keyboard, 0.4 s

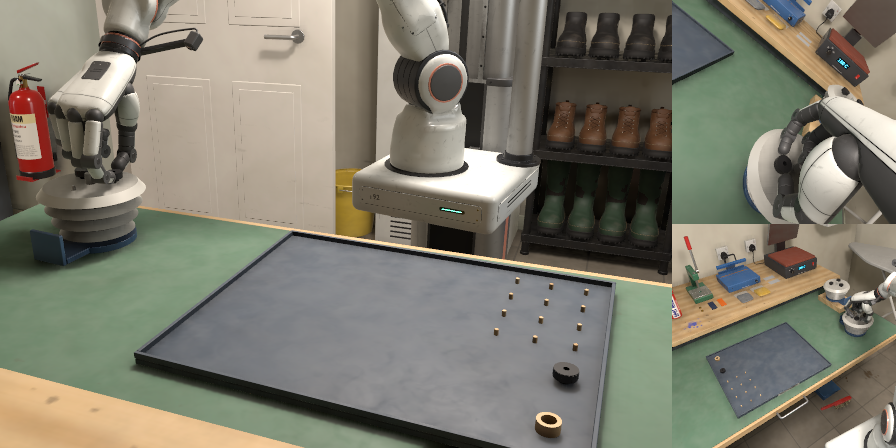R -350 336 1051, -1 100 -1, -35 -1 -94, 13, tips 16 41 154, 33 89 157, 9 63 99, -14 59 88, -31 58 79. Base. Camera 1263, 0 36 93, 100 0 0

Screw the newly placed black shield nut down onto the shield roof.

> x13 thumb 1 10 -1 index -1 -10 -2
